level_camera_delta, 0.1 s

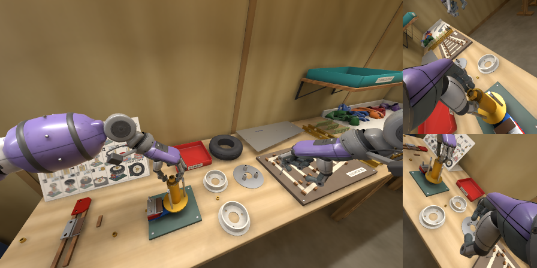R 270 306 255, -1 100 0, -69 0 72, 20, tips 17 23 106, 17 71 107, 6 43 74, -10 40 66. L -102 365 299, -1 100 0, -98 -1 -18, 29, tips 15 -26 124, 24 -69 125, 6 -69 125, -10 -40 65. Base. Head 1 33. Camera 1373, 0 54 84, 100 0 0

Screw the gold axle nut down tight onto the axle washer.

R500500500500500500501t500500500i500500500m500500500r500500499 L501499499500453499499t500500500i500500500m500500500r500500501 B500500500 E501499
